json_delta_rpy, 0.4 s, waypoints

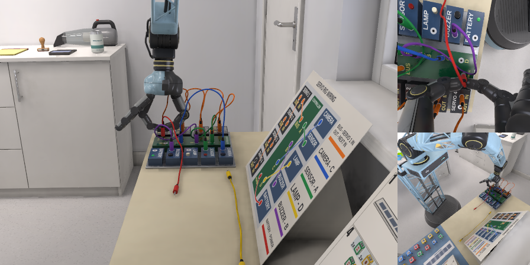R 620 304 53, -10 -16 -98, -97 25 6, 3, tips 0 -14 158, 30 125 156, 0 13 161, -30 123 158. Base. Camera 339 -862 463, 30 89 -33, 95 -33 -2

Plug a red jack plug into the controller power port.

{"arm": {"position": {"x": 0.0, "y": 0.0, "z": -0.7}, "grip": 0.04, "thumb": {"thumb_x": 0.0, "thumb_y": -1.1, "thumb_z": 0.1}, "index": {"index_x": 0.0, "index_y": -0.6, "index_z": 0.5}, "middle": {"middle_x": 0.0, "middle_y": 1.0, "middle_z": 0.0}, "ring": {"ring_x": 0.0, "ring_y": 1.0, "ring_z": 0.0}}}
